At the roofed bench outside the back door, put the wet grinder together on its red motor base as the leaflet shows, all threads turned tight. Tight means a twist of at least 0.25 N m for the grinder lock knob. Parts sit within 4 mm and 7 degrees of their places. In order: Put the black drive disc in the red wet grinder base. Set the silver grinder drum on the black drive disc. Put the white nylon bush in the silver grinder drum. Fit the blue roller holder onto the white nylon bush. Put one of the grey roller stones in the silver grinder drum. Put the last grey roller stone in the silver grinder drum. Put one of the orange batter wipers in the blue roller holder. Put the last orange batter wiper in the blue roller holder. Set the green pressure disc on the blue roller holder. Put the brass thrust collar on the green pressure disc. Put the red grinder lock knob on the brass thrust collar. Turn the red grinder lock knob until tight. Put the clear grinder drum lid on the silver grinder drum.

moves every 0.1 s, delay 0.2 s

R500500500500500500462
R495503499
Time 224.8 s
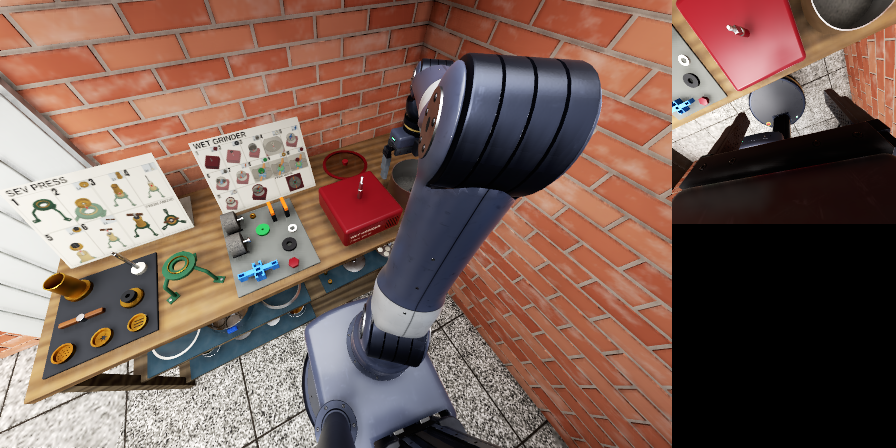C554 R549606373501600500595499531110e533525293

R488507498498499499500
R477514496497497499500
R466522495495496499500
R457527493494495498500
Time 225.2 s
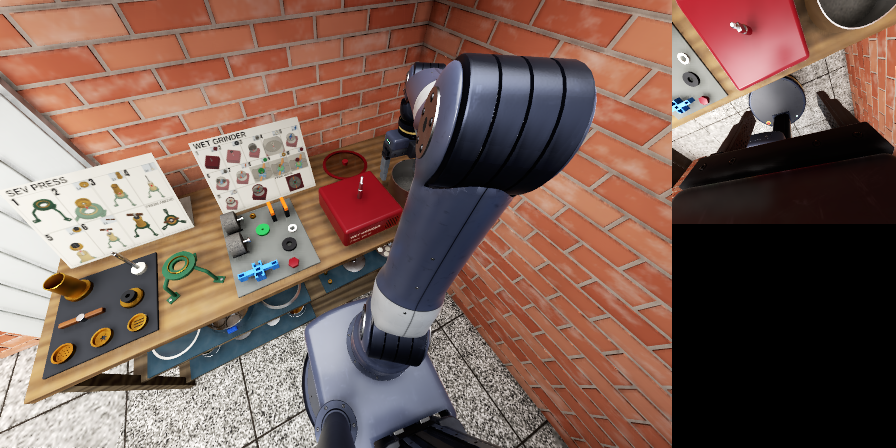C554 R545609372501600498595499532086e533525293

R451531493494494497500
R448533492493494498500
R448533492493494498500
R448533492493494497500
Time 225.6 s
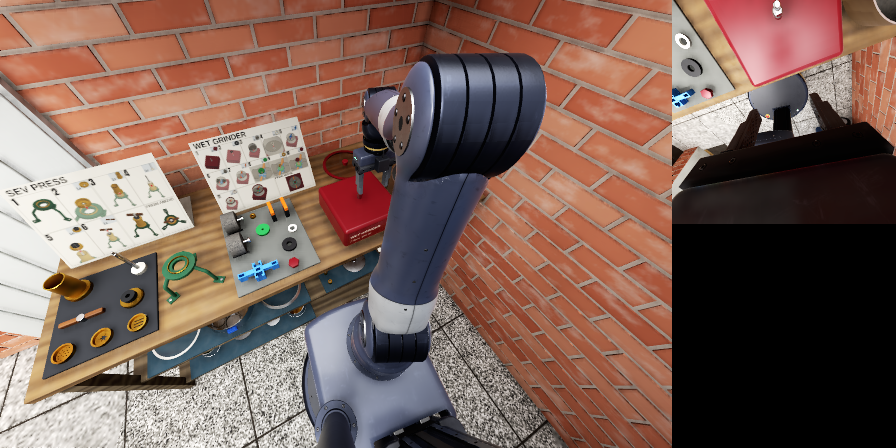C554 R526621369506599490592499540072e529526298

R448533492493494497500
R448534493494494498500
R448534492494494498500
R448533492494494497500
